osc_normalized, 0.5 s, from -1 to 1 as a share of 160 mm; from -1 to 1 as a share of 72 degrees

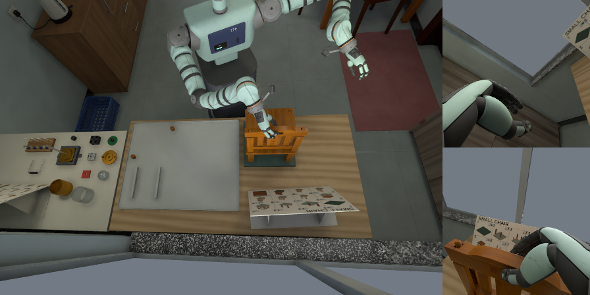R 635 16 1179, 22 57 -79, 91 -40 -4, 24, tips 12 21 105, 17 56 106, 3 58 105. L 521 440 1163, 38 24 -90, -90 -16 -42, 23, tips 13 -22 105, 17 -57 105, 4 -57 105. Base. Camera 979 -224 2007, -39 1 -92, 32 94 -12

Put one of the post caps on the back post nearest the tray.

[0.000, 0.000, 0.000, 0.000, 0.000, 0.000, 0.08, 0.000, -0.026, 0.000, 0.000, 0.041, 0.000, 0.006, 0.038, 0.000, 0.000, 0.000, 0.000, 0.000, 0.000, 0.000, 0.43, 0.000, 0.000, 0.000, 0.000, 0.000, 0.000, 0.000, 0.000, 0.000, 0.000, 0.000, 0.000]
